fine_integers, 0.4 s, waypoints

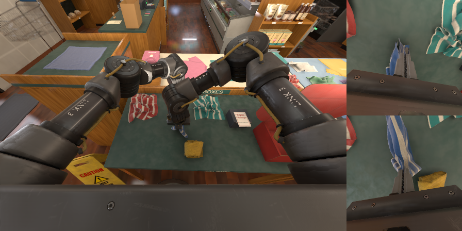R 466 -33 937, 31 -6 -95, -4 -100 5, 2. L 617 -37 936, 6 -11 -99, -5 -99 11, 2. Base. Head 0 54. Camera 123 0 1502, 58 0 -81, 0 -100 0
46570,-3289,93697,30483,-520,4820,199,61654,-3667,93616,30287,-685,966,236,0,0,0,-8,9500

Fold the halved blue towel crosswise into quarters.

46563,-7318,97683,30110,-465,4688,0,61751,-8002,97595,29643,-639,921,0,1,0,2,-18,9490
